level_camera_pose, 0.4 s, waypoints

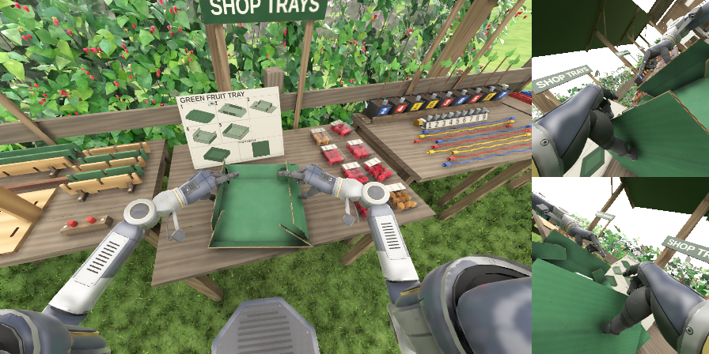R 86 467 373, -65 69 32, -62 -73 29, 71, tips 15 -12 122, 15 105 123, 6 44 74, -10 40 66, -22 39 59. L -131 465 365, 51 67 53, -60 72 -34, 75, tips 13 16 120, 16 -106 124, 6 -43 74, -10 -40 66, -22 -39 60. Base. Head -6 49. Camera 580, 0 75 66, 100 0 0
R521617343435569532438427529071t500500500i500500500m500500500r500500500l500500500 L467616341551567553440572466075t500500500i500500500m500500500r500500500l500500500 B500500500 E500500

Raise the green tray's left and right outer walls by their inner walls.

R521617343435569532438427530068t502503500i500500501l501500500 L468616341551567553441573465060t505493503m500499500l501500499
